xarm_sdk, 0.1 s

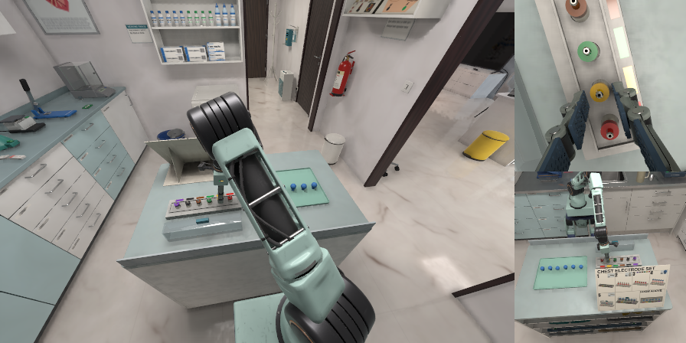R 547 214 924, 0 15 -99, 100 0 0, 33. Base. Camera 2 122 1571, 72 -11 -68, -16 -99 0
arm.set_servo_cartesian([546.8, 214.0, 923.8, -179.8, -8.9, 90.0])
arm.set_gripper_position(202)
base.move(0.0, 0.0, 0.0)

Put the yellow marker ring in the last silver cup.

arm.set_servo_cartesian([546.7, 213.9, 934.9, -179.8, -8.8, 90.0])
